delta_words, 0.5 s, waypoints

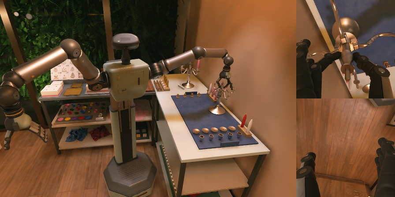R -547 553 599, 0 100 0, 89 0 45, 126, tips 0 -75 145, 23 74 147, 0 74 147, -23 74 147. L 665 646 1411, -1 100 0, -97 -1 24, 21, tips 0 23 145, 23 -78 145, 0 -16 146, -23 -78 145. Base. Camera 914, 0 48 88, 100 -1 0

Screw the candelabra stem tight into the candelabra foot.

R right 0 tipaway 0 L up 1 away 3 cw 9 close 15t500487495i500500500m500519492r500500500 B500500500
